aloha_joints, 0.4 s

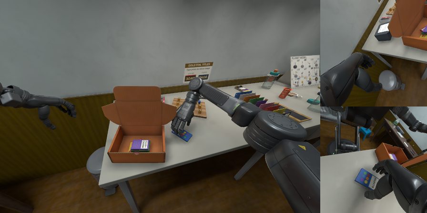R joints 101 18 -85 45 123 -105 -105, 571 -126 41, -1 1 -100, -74 67 1, 73, tips 15 2 124, 21 90 125, 4 91 125, -13 91 122, -27 93 108. L joints 101 76 -68 95 95 -75 -4, 522 404 143, 0 0 -100, -91 41 0, 64, tips 15 -7 124, 21 -86 126, 4 -86 125, -13 -87 122, -26 -82 111. Torso joints 169. Base. Camera 182 1 446, 82 -1 -57, -1 -100 0
[1.759, 1.326, -1.191, 1.666, 1.661, -1.306, -0.074, 0.67, 0.015, -0.007, 0.124, 0.021, -0.086, 0.126, 0.004, -0.086, 0.125, -0.013, -0.087, 0.122, -0.026, -0.082, 0.111, 1.754, 0.321, -1.488, 0.793, 2.148, -1.835, -1.826, 0.76, 0.015, 0.002, 0.124, 0.021, 0.090, 0.125, 0.004, 0.091, 0.125, -0.013, 0.091, 0.122, -0.027, 0.093, 0.108, 0.169, 0.000, 0.000, 0.000]

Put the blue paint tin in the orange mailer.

[1.758, 1.326, -1.192, 1.665, 1.660, -1.304, -0.075, 0.67, 0.015, -0.007, 0.124, 0.021, -0.086, 0.126, 0.004, -0.086, 0.125, -0.013, -0.087, 0.122, -0.026, -0.086, 0.110, 1.719, 0.333, -1.530, 0.834, 2.161, -1.769, -1.837, 0.76, 0.015, 0.003, 0.124, 0.021, 0.091, 0.125, 0.004, 0.091, 0.125, -0.013, 0.091, 0.122, -0.027, 0.092, 0.108, 0.170, 0.000, 0.000, 0.000]
